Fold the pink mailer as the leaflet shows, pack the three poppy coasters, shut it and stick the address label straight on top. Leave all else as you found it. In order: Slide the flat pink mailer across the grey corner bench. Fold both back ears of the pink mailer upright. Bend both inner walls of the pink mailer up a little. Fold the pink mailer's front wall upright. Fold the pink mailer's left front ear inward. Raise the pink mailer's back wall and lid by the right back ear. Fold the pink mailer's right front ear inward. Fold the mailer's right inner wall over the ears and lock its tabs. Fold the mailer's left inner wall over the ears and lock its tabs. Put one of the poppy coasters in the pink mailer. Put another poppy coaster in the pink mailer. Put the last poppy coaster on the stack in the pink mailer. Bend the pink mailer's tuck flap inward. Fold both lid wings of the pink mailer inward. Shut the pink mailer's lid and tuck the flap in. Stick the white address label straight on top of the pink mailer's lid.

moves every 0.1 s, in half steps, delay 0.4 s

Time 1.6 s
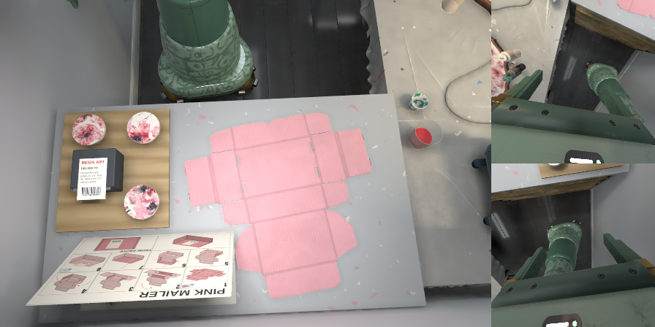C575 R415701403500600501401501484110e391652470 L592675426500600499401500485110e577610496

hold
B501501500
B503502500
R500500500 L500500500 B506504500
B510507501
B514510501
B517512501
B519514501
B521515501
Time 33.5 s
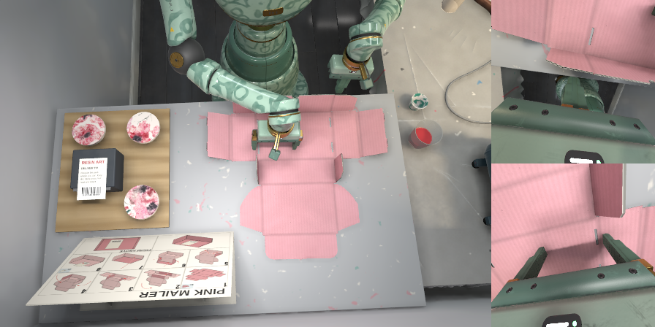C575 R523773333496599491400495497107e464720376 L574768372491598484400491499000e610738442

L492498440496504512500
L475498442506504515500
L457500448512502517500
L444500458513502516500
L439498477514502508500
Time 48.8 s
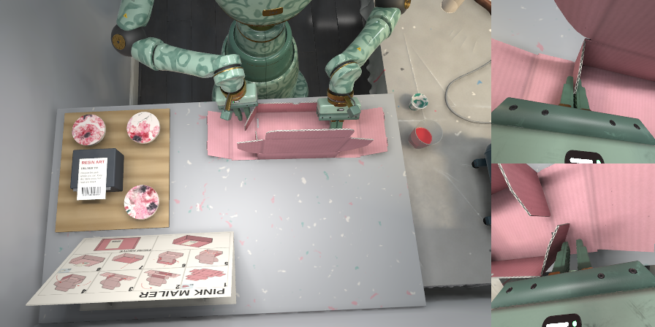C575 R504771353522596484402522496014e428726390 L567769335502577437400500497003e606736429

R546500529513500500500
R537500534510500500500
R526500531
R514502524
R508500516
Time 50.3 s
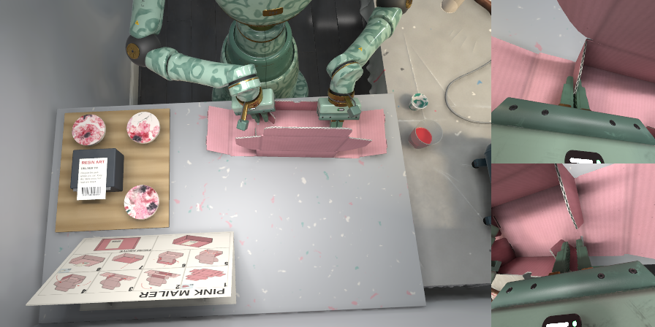C575 R512764352526596491403526498014e433724385 L567769335500578437400500499003e607735429

hold
hold
hold
hold
R500502497
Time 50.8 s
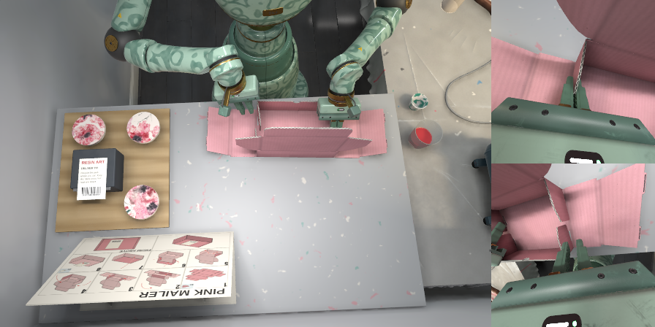C575 R504755354525596486403525496014e424718385 L567769335501578437400500499003e606735429

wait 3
R457492484506500505531e476486501
R415482468513502510500e452464500
R396478461517502511500e444452499
R396482463517502511500
R400496469513500510500
R399514476511500506500
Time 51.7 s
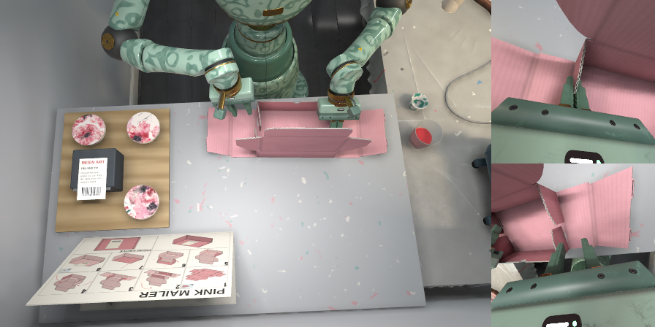C575 R495753350522597490402522498045e418715385 L567769335501578437400500498003e606736429

R405538488
R417560495501500498500
R450582499499500502500e488528541
R481592498499500504500e514544524
R501562498
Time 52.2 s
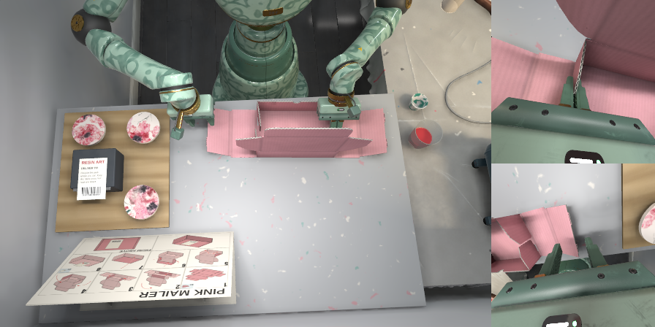C575 R468755343516599500401516500045e405706391 L567769335501578437400500498003e606735429

R503522500
hold
hold
hold
hold
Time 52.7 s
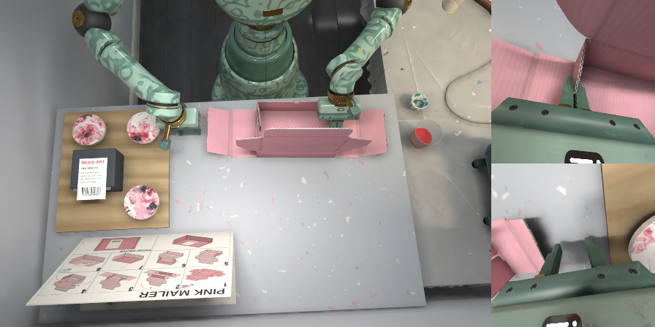C575 R461771343515599500401515500045e404712397 L567769335501578437400500498003e606736429

L501514498
R504500498
hold
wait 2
R524500499501500496500
R547500499501500486500
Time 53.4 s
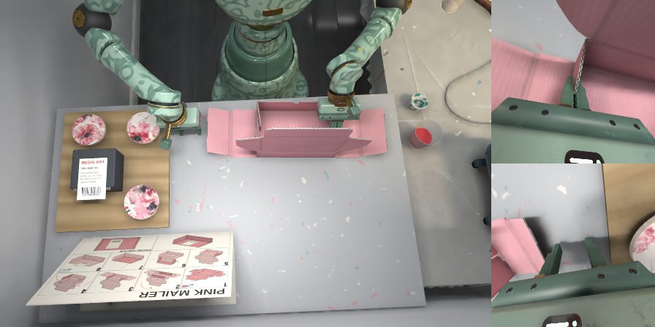C575 R461771343515599500401515500045e405713397 L567769335501578437400500498003e606736429

R556492501501500460500
R556484501501500434500
R560478502500500426500
R561472497499500428500e506534543
R564470497499500438500e521542532
R568472498500500449500e531542519
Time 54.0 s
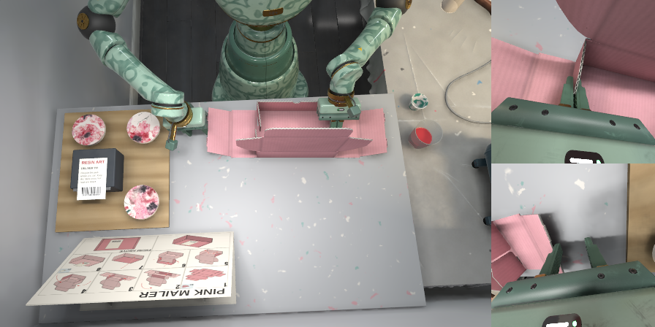C575 R470769344535594501406535500045e405715400 L567769335501578437400500498003e606736429

R570480499500500464500
R570486499500500477500
R567488499500500487500
R561486500501500493500
R552484503
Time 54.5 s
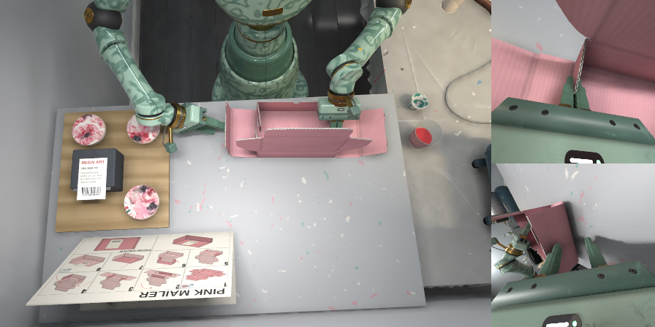C575 R485763343578563500437578500045e408723406 L567769335501578437400500498003e606736429

R543486506500500500500
R537480504
R536476503500500503500
R536480500501500511500
R531488499500500523500
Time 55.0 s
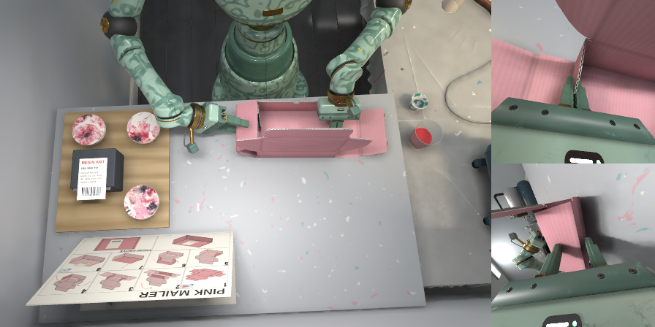C575 R501759343585553500447585501045e416728404 L567769335501578437400500498003e606736429

R524500499500500538500
R515510497500500551500e529474441
R510520497497502559500
R510524497490502564500
R507530495483504566500
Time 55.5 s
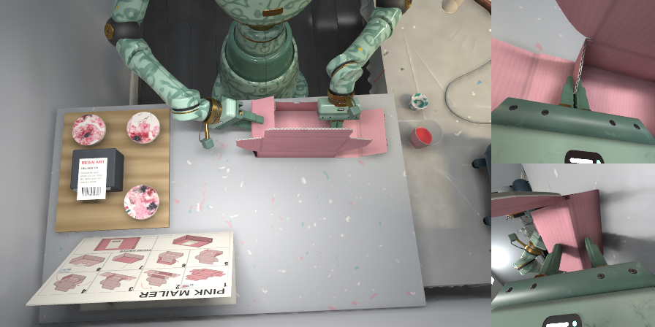C575 R511754344578563500437578500045e420725395 L567769335501578437400500498003e606736429

R503534492475508564500
R500542484463512560500
R499544476450512550500
R497536475444510532500
R497528482449506516500
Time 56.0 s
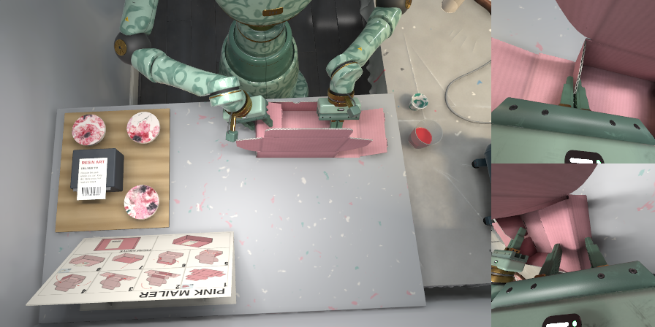C575 R514758344538592494408538498045e431719382 L567769335501578437400500498003e606735429

R497518490469502506500
R500510497489500501500
hold
hold
R487498494492500501494
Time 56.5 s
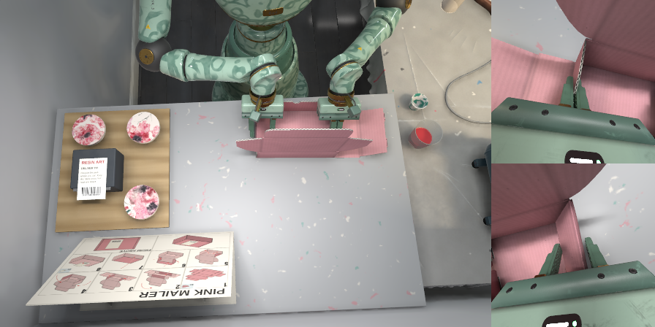C575 R514767339500586449400500500045e443723381 L567769335501578437400500498003e606735429

R477492490482500501500
R483490489480500499500
R490494490484502500494
R493500492
R492506494498502503494
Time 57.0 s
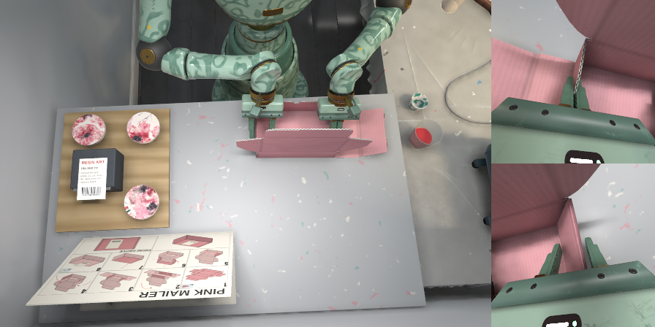C575 R512767339500582443400500500040e440724382 L567769335501578437400500498003e606736429

R494508495
R492510497499500502494
R492512497499500502500
R491510495499502504494
hold
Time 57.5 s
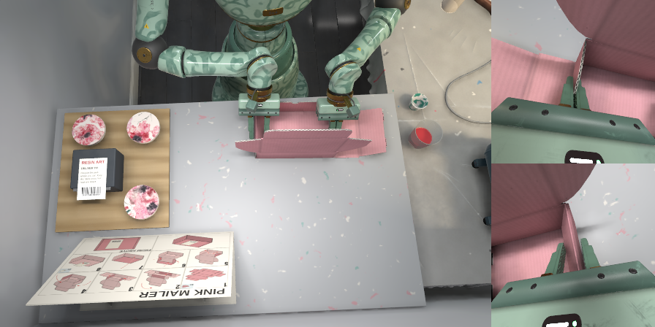C575 R512767338501577436400501500030e439724383 L566769335501578437400500498003e606736429

R492510494499500502494
hold
hold
R494508495
R494508495496502502494
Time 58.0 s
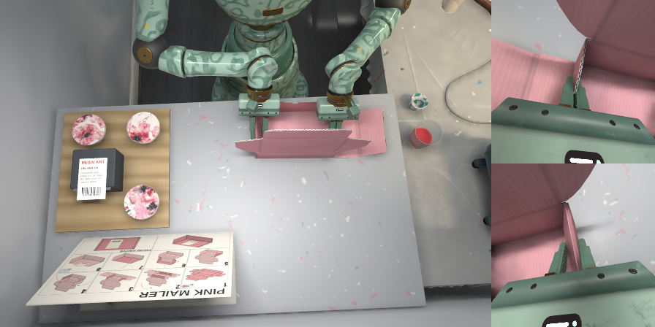C575 R511767338500577437400501500022e439724383 L566769335501578437400500498003e606736429

hold
hold
hold
R497508495498502503494
hold
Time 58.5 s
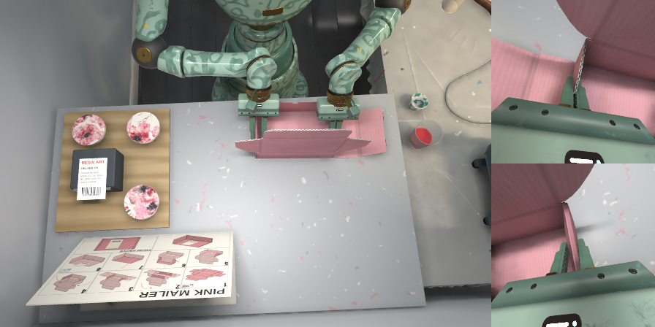C575 R511767338501577437400501500019e439724383 L566769335501578437400500498003e606736429

R497508495497502500504
hold
R498508496498502503504
hold
R499508494499502502504
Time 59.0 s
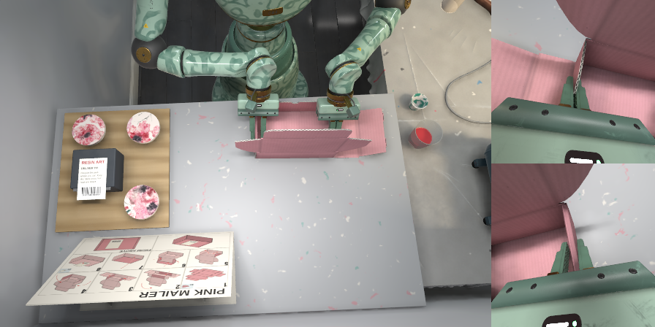C575 R511767338501577437400501500016e439724383 L566769335501578437400500498003e606736429

hold
R501508496496502502504
hold
R501508496498502503504
hold
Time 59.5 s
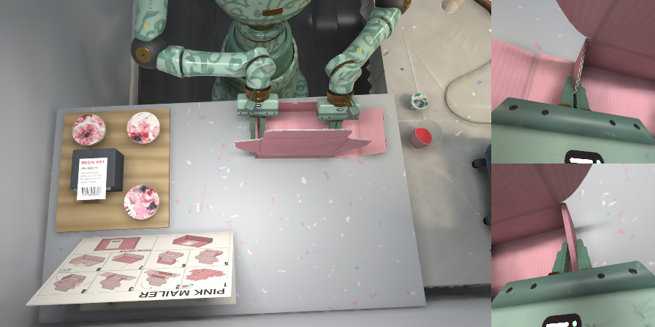C575 R511767338501577437400501500014e439724383 L566769335501578437400500498003e606735429

R501508496497502500504
hold
R502508497499502502504
hold
R504506495
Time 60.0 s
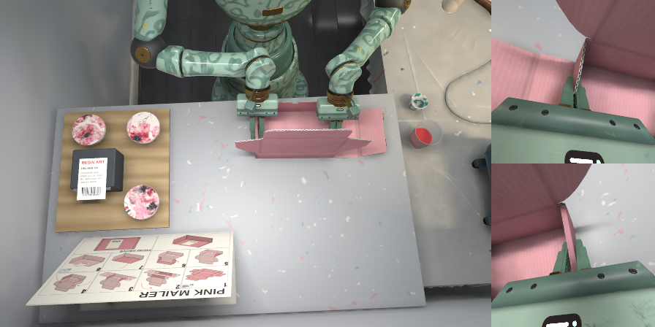C575 R510767338501577437400501499012e438724383 L566769335501578437400500498003e606735429

R504506495499502502504
hold
hold
hold
R502506497497504500504
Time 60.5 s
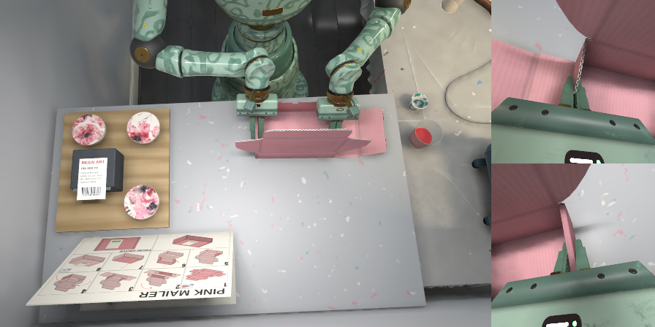C575 R510767338501577437400501499010e438724383 L566769335501578437400500498003e606736429

hold
hold
hold
hold
R505500497497504498508
